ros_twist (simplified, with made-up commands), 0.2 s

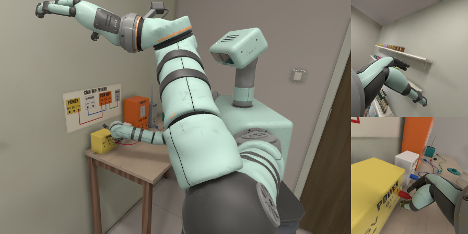R 571 -485 58, 46 -27 -85, -50 -87 0, 16, tips 12 20 105, 12 61 105, 6 38 57. L 472 214 664, 77 -61 -19, -63 -68 -38, 81, tips 13 10 103, 18 -89 104, 3 -89 105. Base. Camera 283 644 641, -5 -94 -33, -100 3 7

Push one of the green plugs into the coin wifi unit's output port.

right_twist: {linear: {x: -0.048, y: 0.008, z: 0.034}, angular: {x: 0.00, y: -0.02, z: 0.02}}
right_gripper: {position: 0.017}
right_thumb: {thumb_x: 0.000, thumb_y: 0.000, thumb_z: 0.000}
right_index: {index_x: 0.000, index_y: 0.000, index_z: 0.000}
right_middle: {middle_x: 0.000, middle_y: -0.001, middle_z: 0.005}
left_twist: {linear: {x: 0.002, y: 0.000, z: -0.001}, angular: {x: 0.00, y: 0.00, z: 0.00}}
left_gripper: {position: 0.081}
left_thumb: {thumb_x: 0.000, thumb_y: 0.000, thumb_z: 0.000}
left_index: {index_x: 0.000, index_y: 0.000, index_z: 0.000}
left_middle: {middle_x: 0.000, middle_y: 0.000, middle_z: 0.000}
cmd_vel: {linear: {x: 0.000, y: 0.000}, angular: {z: 0.00}}
